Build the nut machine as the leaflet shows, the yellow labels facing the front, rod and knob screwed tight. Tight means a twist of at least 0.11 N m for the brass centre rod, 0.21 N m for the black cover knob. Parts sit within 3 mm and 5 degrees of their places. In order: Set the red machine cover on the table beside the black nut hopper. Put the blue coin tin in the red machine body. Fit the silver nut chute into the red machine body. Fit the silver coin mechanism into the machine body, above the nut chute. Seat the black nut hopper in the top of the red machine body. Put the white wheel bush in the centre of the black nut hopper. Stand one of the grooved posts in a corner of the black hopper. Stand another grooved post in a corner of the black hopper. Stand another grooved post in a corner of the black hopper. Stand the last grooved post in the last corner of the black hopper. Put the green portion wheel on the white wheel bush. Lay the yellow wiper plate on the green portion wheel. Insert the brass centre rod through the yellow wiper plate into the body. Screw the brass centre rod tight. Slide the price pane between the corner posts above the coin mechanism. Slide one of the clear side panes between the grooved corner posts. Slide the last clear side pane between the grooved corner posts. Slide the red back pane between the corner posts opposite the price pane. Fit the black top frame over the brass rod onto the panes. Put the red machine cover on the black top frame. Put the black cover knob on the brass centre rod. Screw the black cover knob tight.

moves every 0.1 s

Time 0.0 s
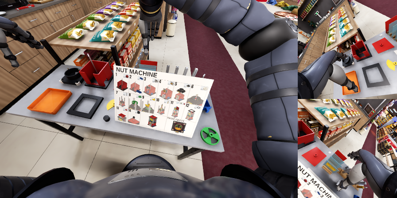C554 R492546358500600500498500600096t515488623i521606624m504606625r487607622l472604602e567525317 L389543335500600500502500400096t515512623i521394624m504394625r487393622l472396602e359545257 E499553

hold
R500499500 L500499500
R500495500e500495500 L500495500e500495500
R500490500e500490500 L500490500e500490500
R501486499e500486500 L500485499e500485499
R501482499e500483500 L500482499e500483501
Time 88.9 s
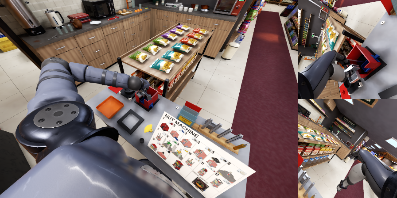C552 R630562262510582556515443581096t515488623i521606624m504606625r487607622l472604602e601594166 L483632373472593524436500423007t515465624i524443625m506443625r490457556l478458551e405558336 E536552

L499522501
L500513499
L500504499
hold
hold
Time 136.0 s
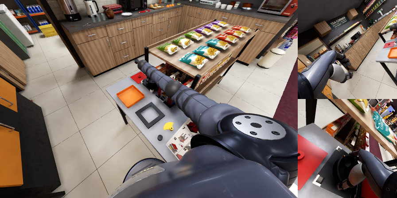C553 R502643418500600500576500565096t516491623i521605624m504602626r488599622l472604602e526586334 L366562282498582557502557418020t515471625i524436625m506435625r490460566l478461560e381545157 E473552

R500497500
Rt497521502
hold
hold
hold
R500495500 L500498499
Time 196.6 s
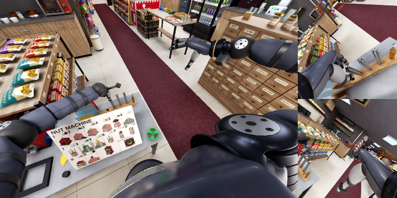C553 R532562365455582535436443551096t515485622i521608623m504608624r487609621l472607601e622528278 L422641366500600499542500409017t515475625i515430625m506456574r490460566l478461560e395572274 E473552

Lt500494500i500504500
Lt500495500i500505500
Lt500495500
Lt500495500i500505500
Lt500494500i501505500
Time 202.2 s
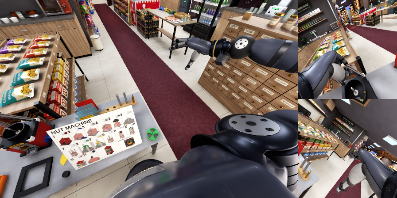C552 R532562365455582535436443551096t515485622i521608623m504608624r487609621l472607601e622528278 L304608310514593534541526412001t515463624i515439625m507455562r490457556l478458551e362564217 E473552

L499499499507501495500
hold
L500501500
L500503500
L501505500
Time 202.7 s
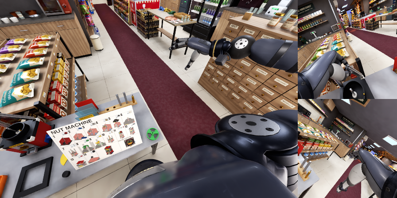C552 R532562365455582535436443551096t515485622i521608623m504608624r487609621l472607601e622528278 L304608310518590539541529414001t515463624i515439625m507455562r490457556l478458551e362566219 E473552

L501504500
L500503500
hold
L499501499
L499501496
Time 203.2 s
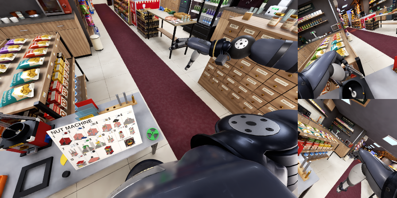C552 R532562365455582535436443551096t515485622i521608623m504608624r487609621l472607601e622528278 L304610310518590539541529414001t515463624i515439625m507455562r490457556l478458551e363567219 E473552

L498501494
L498500494
L498499496
L501498501497500501500
L504497508494500502500
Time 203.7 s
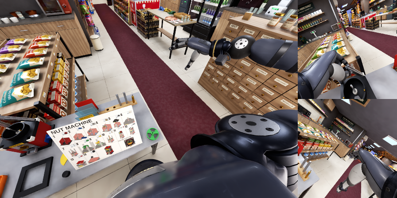C552 R532562365455582535436443551096t515485622i521608623m504608624r487609621l472607601e622528278 L303610309518591538541528413001t515463624i515439625m507455562r490457556l478458551e362566218 E473552

L506496513491500503500
L507496516489500504500e499486515
L507497517488500505500e501485516
L507497518488500506500
L507498517488500505500
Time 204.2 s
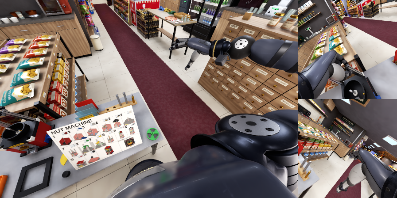C552 R532562365455582535436443551096t515485622i521608623m504608624r487609621l472607601e622528278 L306609316510598519539514409001t515463624i515439625m507455562r490457556l478458551e362560226 E473552

L507499516489500504500
L506500513492500504500
L504501509495500503500
L502502505497500501500
L501502502
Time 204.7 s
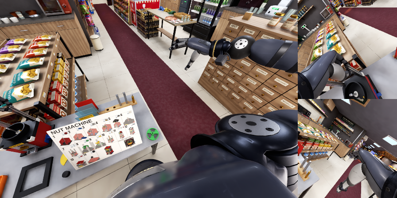C553 R532562365455582535436443551096t515485622i521608623m504608624r487609621l472607601e622528278 L309609322505600505539503408001t515463624i515439625m507455562r490457556l478458551e364558235 E473552

hold
L500501500
hold
hold
L501504500
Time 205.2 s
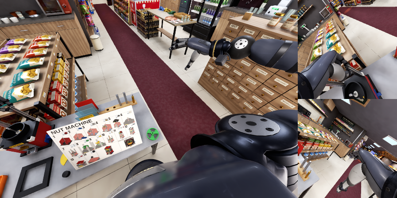C552 R532562365455582535436443551096t515485622i521608623m504608624r487609621l472607601e622528278 L309610322505600505539503408001t515463624i515439625m507455562r490457556l478458551e364558236 E473552

L501509500
L500507501
hold
hold
hold
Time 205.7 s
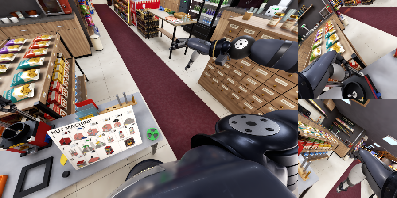C552 R532562365455582535436443551096t515485622i521608623m504608624r487609621l472607601e622528278 L309612322505600505539503408001t515463624i515439625m507455562r490457556l478458551e365559237 E473552

L500500500t502485494i503516494
L500499500t501500500i500501500
Lt500502500i500499500
Lt500502500i500497500
Lt500503500i500497500
Lt500508500i500494500m500500502r500501502l500501501
